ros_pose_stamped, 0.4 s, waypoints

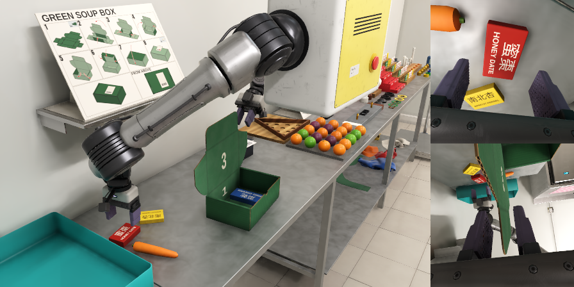R 381 -174 264, -13 75 -64, -99 -17 0, 30. L 455 328 76, 0 -1 -100, 96 28 0, 78. Base. Camera -441 942 763, 60 -70 -39, -76 -65 0
right_pose: {position: {x: 0.3806, y: -0.1735, z: 0.2637}, orientation: {x: -0.693, y: 0.584, z: 0.324, w: 0.271}}
right_gripper: {position: 0.0297}
left_pose: {position: {x: 0.4549, y: 0.3284, z: 0.0757}, orientation: {x: 0.600, y: 0.800, z: -0.002, w: 0.001}}
left_gripper: {position: 0.0782}
base: {forward: 0.0000, left: 0.0000, turn_left: 0.000}

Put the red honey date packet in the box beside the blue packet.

right_pose: {position: {x: 0.3811, y: -0.1736, z: 0.2637}, orientation: {x: -0.693, y: 0.584, z: 0.323, w: 0.271}}
left_pose: {position: {x: 0.4533, y: 0.3272, z: 0.0275}, orientation: {x: 0.600, y: 0.800, z: -0.002, w: 0.001}}
left_gripper: {position: 0.0752}
base: {forward: 0.0000, left: -0.0002, turn_left: 0.000}
